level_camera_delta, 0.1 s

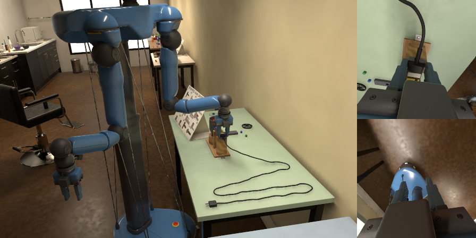R -456 698 878, 0 100 0, -100 0 4, 40. L 223 731 1425, -2 99 14, -99 0 -14, 38. Base. Camera 886, -2 40 92, 100 5 0

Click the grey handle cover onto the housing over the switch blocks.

R500500500 L503474503500499498520
